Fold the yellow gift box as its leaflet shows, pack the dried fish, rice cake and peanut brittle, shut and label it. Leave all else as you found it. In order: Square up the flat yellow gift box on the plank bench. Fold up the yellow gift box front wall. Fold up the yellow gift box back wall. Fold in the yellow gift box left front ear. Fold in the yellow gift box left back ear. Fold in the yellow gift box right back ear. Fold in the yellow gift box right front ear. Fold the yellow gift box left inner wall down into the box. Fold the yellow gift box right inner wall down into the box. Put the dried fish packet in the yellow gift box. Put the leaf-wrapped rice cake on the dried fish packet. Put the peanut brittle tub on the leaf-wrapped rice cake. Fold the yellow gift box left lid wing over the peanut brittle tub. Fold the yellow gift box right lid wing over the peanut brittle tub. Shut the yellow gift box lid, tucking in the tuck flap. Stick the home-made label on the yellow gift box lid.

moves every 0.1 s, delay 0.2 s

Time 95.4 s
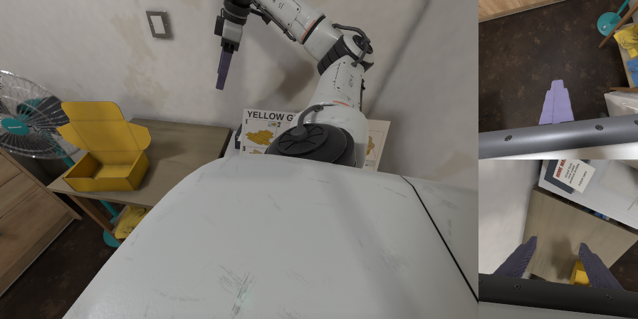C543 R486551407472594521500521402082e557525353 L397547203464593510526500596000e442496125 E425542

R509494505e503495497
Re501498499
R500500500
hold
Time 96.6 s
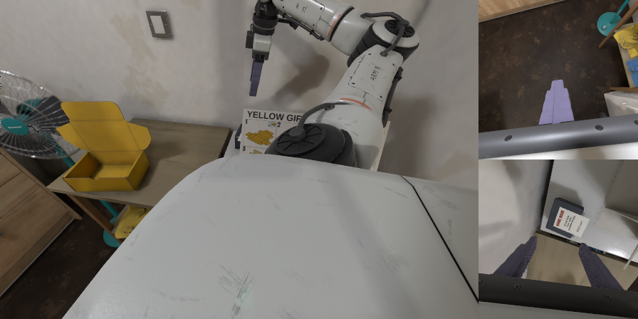C543 R515563413492598520494520402082e567519346 L397547203464593510526500596000e442496125 E425542

R550541501493502489500e505505497
R551539501494501490500
R552537501495501491500
R555532500496502492500
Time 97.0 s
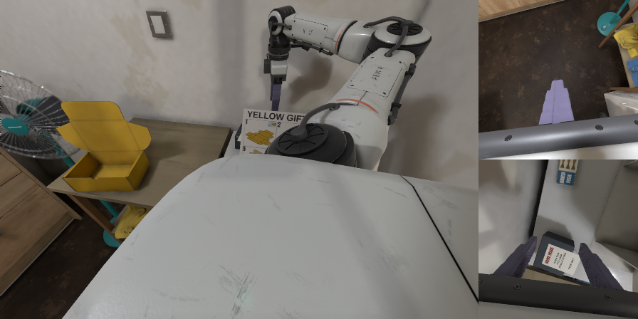C543 R537581414508599510494511401082e571520343 L397547203464593510526500596000e442496125 E425542

R556529499497501493500
R557527499497501494500
R557526499497501494500e505508498
R551523499497501494500e503510500
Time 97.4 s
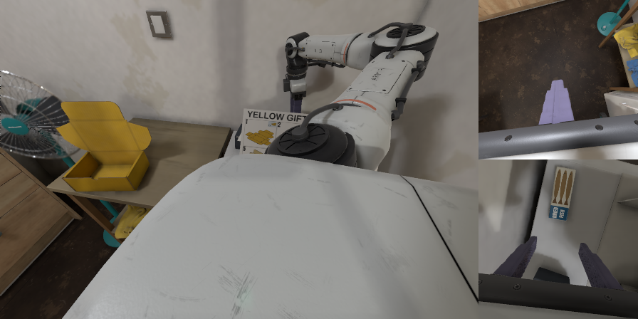C543 R561596414519598504493505400082e574521341 L397547203464593510526500596000e442496125 E425542

R544520500497500495500e500510502
R539517500498500496500
R534515500499501496500
R521509500
